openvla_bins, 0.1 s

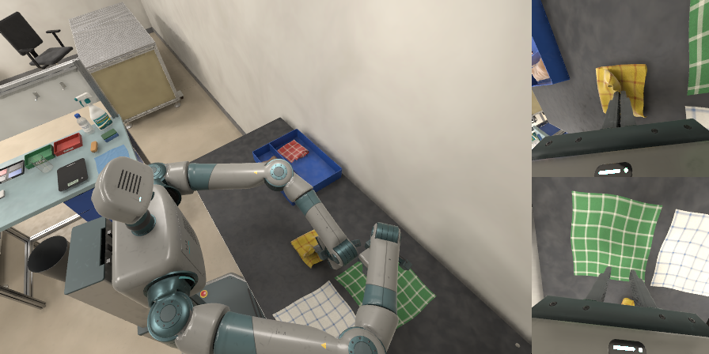R 386 335 1002, 14 62 77, -85 47 -23, 43. L 218 303 1153, -15 21 97, 45 88 -12, 3. Base. Camera 1150, -13 -63 -77

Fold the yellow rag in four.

128 128 128 128 128 128 86 128 128 128 128 128 128 12 128 128 128
